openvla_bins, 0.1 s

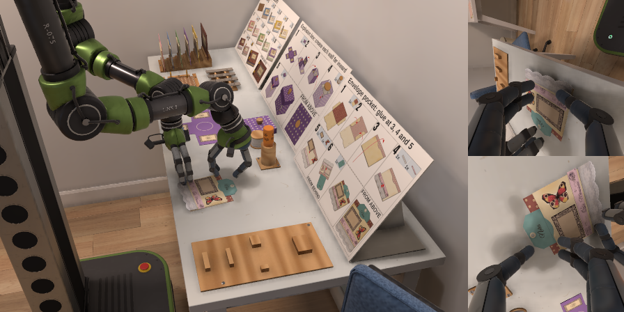R -20 42 1313, -19 80 57, -98 -18 -7, 36, tips 0 -27 145, 12 26 147, -12 26 146. L -137 63 1302, 25 96 -13, -22 18 96, 33, tips 0 24 145, 12 -26 146, -12 -26 147. Base. Camera 1609, -3 -82 -57

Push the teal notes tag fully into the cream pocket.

128 131 129 128 128 128 73 128 128 128 128 128 128 128 128 128 128 128 128 128 128 128 79 128 129 129 128 128 128 128 128 128 128 128 128
